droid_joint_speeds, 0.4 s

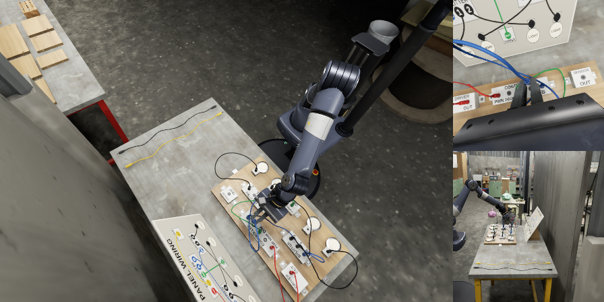R joints -30 42 80 -33 33 50, 609 237 138, 56 -3 -83, 4 -100 7, 11. Torso joints 530. Base. Camera 841 326 1008, -32 -39 -87, -80 60 3

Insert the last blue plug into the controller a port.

[-0.02, 0.19, 0.14, -0.36, -0.29, 0.55, 1.00, 0.000, 0.000, 0.000, 0.000]
